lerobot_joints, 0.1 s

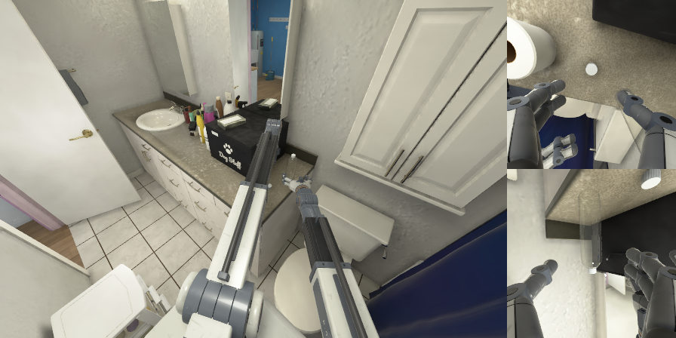R joints -39 83 132 -1 -14 -90, 658 315 168, 73 58 -35, -62 78 -1, 92, tips 0 -55 145, 12 54 146, -12 54 147. L joints 26 98 242 0 -98 165, 639 461 168, 0 0 -100, 98 19 0, 69, tips 0 44 146, 12 -42 147, -12 -43 147. Torso joints 671. Camera 25 56 790, 57 49 -66, 65 -76 0
{"right_j1.pos": -38.7, "right_j2.pos": 83.2, "right_j3.pos": 132.0, "right_j4.pos": -0.8, "right_j5.pos": -13.9, "right_j6.pos": -89.7, "right_grip.pos": 73, "right_thumb_x.pos": 0.0, "right_thumb_y.pos": -55.2, "right_thumb_z.pos": 145.3, "right_index_x.pos": 11.5, "right_index_y.pos": 53.7, "right_index_z.pos": 146.4, "right_middle_x.pos": -11.5, "right_middle_y.pos": 53.6, "right_middle_z.pos": 146.7, "left_j1.pos": 26.3, "left_j2.pos": 98.1, "left_j3.pos": 241.5, "left_j4.pos": 0.1, "left_j5.pos": -97.8, "left_j6.pos": 164.8, "left_grip.pos": 55, "left_thumb_x.pos": 0.0, "left_thumb_y.pos": 43.6, "left_thumb_z.pos": 145.6, "left_index_x.pos": 11.5, "left_index_y.pos": -42.5, "left_index_z.pos": 146.6, "left_middle_x.pos": -11.5, "left_middle_y.pos": -42.9, "left_middle_z.pos": 146.8, "t1.pos": 671.0}

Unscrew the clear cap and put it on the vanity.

{"done": true}
